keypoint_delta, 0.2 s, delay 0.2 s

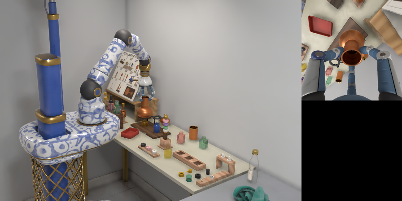R -25 800 2398, 1 100 0, 70 -1 71, 46, tips 0 -30 146, 27 15 146, -27 15 146. Base. Camera 996, 0 32 95, 100 -1 0

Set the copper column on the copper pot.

R500500500491501491509501509t500492500i507504500m493504500 B500500500
